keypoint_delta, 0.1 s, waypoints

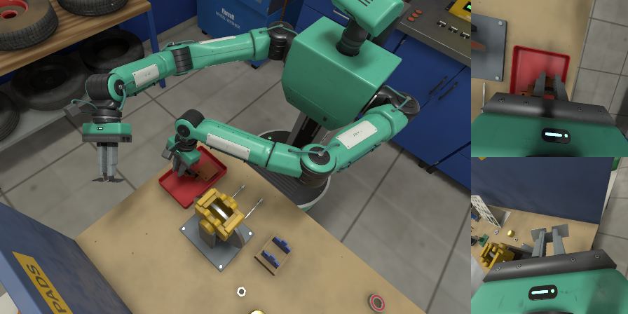R -269 615 303, 4 54 -84, -94 29 15, 14. L -123 814 414, -23 94 -26, -74 0 67, 17. Base. Camera 909, 8 86 51, 100 -9 0

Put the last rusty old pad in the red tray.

R500500500487504502514495498 L492533491511500487486500510 B500500500
